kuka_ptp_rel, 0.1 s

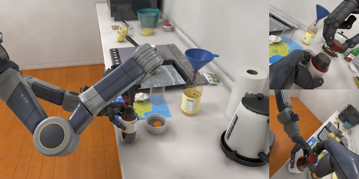R joints 87 66 -57 78 95 -103 -68, 383 -467 199, 1 0 -100, 55 84 0, 22, tips 14 29 124, 24 67 125, 6 66 124, -10 43 56, -22 42 51. L joints -56 52 -34 28 -41 -13 145, 382 -466 88, -13 -90 -41, -99 16 -3, 52, tips 20 -15 124, 22 -81 125, 5 -82 125, -12 -82 121, -28 -77 109. Torso joints 634. Camera -144 -864 678, 68 48 -55, 57 -82 -1

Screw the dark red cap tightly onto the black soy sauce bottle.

R: PTP_REL {A1 0.16, A2 -0.27, A3 -0.09, A4 0.24, A5 -0.16, A6 0.07, A7 -0.05}
R: GRIP(7.8)
L: PTP_REL {A1 0.05, A2 -0.06, A3 -0.06, A4 0.16, A5 0.15, A6 -0.07, A7 -0.13}
L: GRIP(36.7)
